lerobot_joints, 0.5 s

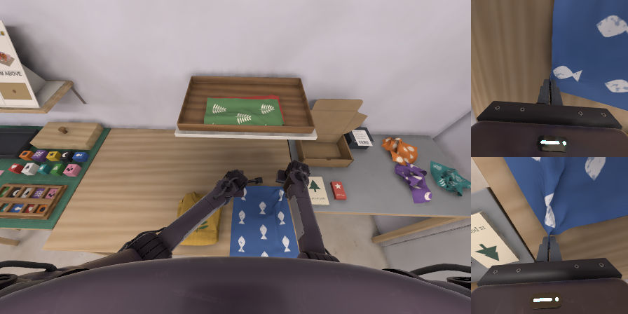R joints 9 -7 8 69 15 -64 170, 523 -237 845, 21 0 -98, 22 97 5, 2. L joints 17 -1 -44 61 0 -56 -47, 511 -18 847, 34 -6 -94, -94 0 -34, 2. Torso joints 944. Base. Head 0 55. Camera 128 -1 1644, 57 0 -82, 0 -100 0
{"right_j1.pos": 9.1, "right_j2.pos": -7.4, "right_j3.pos": 8.5, "right_j4.pos": 68.9, "right_j5.pos": 15.2, "right_j6.pos": -63.9, "right_j7.pos": 170.3, "right_grip.pos": 2, "left_j1.pos": 16.7, "left_j2.pos": -0.6, "left_j3.pos": -43.7, "left_j4.pos": 61.1, "left_j5.pos": 0.2, "left_j6.pos": -56.4, "left_j7.pos": -46.6, "left_grip.pos": 2, "t1.pos": 943.8, "forward.pos": 0.0, "left.pos": 0.0, "turn_left.pos": 0.0, "pan.pos": 0.0, "tilt.pos": 55.0}

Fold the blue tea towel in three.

{"right_j1.pos": 10.7, "right_j2.pos": -7.4, "right_j3.pos": 9.1, "right_j4.pos": 66.5, "right_j5.pos": 14.6, "right_j6.pos": -62.7, "right_j7.pos": 170.1, "right_grip.pos": 0, "left_j1.pos": 17.9, "left_j2.pos": -1.2, "left_j3.pos": -43.5, "left_j4.pos": 58.8, "left_j5.pos": 0.0, "left_j6.pos": -55.1, "left_j7.pos": -46.6, "left_grip.pos": 4, "t1.pos": 943.8, "forward.pos": -0.1, "left.pos": 0.1, "turn_left.pos": 0.0, "pan.pos": 0.0, "tilt.pos": 55.0}
